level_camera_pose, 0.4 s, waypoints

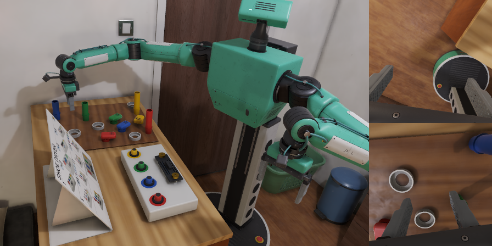R -476 698 1307, 2 100 1, -47 0 88, 57. L 330 552 658, 1 100 0, -71 0 71, 110. Base. Camera 833, 5 49 87, 99 -11 0
R381675577502600501453500588057 L582638414501600500429500571110 B500500500

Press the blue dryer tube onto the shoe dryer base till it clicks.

R354676595501600501452499588057
